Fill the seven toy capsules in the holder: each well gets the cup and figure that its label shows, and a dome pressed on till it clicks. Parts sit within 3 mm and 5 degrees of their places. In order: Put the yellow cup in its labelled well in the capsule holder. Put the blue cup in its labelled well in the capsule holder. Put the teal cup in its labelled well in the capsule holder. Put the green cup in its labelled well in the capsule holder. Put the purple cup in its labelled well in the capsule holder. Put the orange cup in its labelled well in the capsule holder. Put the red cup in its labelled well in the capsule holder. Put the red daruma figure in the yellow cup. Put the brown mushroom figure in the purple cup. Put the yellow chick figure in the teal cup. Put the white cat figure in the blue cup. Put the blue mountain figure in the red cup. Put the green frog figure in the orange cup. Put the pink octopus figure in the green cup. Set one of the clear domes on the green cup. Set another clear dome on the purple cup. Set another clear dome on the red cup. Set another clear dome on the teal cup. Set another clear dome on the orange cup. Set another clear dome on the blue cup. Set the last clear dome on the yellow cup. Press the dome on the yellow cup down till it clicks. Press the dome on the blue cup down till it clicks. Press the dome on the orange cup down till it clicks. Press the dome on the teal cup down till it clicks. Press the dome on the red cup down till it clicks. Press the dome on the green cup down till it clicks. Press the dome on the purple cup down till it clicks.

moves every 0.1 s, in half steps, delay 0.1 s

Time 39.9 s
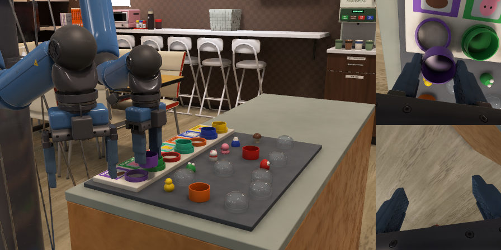C516 R450577424500600500593500538094e391544471 L471591487501600499555500583047e437546557

L472520503501500503497
L491508501
hold
hold
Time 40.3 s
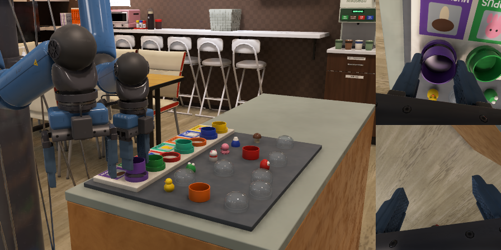C516 R450577424500600500593500538094e391544471 L465595487500600500555500583047e434547560

L500506500
L500514500
L500518500
L499520502500500500512
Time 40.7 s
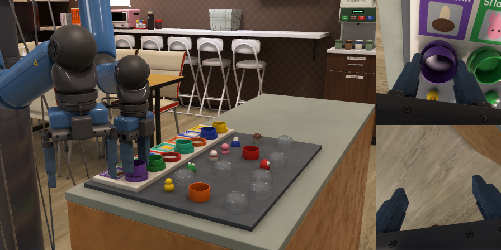C516 R450577424500600500593500538094e391544471 L465597487500600500555500583047e434547560

L500512500
L500504500
hold
hold
